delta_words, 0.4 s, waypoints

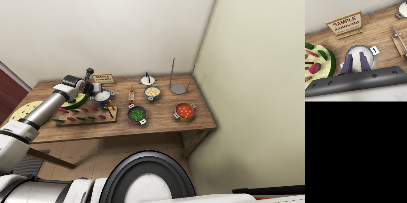R -334 490 501, -2 77 64, 100 1 2, 22. Camera 1348, 0 77 64, 100 0 0

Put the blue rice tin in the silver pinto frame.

R right 38 down 7 near 32 tipnear 10 cw 25 tipleft 2
